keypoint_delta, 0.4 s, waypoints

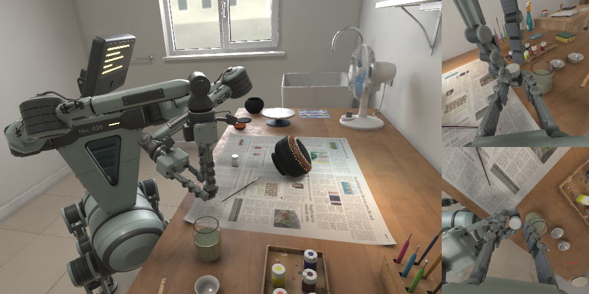R -58 360 607, 0 100 0, 29 0 -96, 40. L -63 400 613, 73 34 -59, -63 0 -77, 28. Camera 1283, -3 41 91, 100 6 0

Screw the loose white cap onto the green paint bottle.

R501500500490500469506500532 L500500500509500511491500490
